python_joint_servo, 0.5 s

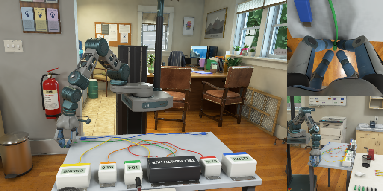R joints 99 -52 47 100 9 28 5, 290 -512 5, -4 -17 -99, 54 -83 12, 18, tips 0 -20 158, 18 0 157, 0 17 157, -17 0 158. Torso joints 575. Base. Camera 1267 -503 509, -89 37 -26, 38 92 3
arm.servo_j([1.728, -0.906, 0.815, 1.737, 0.162, 0.486, 0.093])
arm.gripper.move(0.018)
arm.move_thumb(0.000, -0.020, 0.158)
arm.move_index(0.018, 0.000, 0.157)
arm.move_middle(0.000, 0.017, 0.157)
arm.move_ring(-0.017, 0.000, 0.158)
torso.move(0.575)
base.move(0.000, 0.000, 0.000)

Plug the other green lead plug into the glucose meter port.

arm.servo_j([1.729, -0.907, 0.785, 1.748, 0.164, 0.505, 0.087])
arm.gripper.move(0.000)
arm.move_thumb(0.000, -0.013, 0.155)
arm.move_index(0.011, 0.000, 0.154)
arm.move_middle(0.000, 0.011, 0.153)
arm.move_ring(-0.011, 0.000, 0.153)
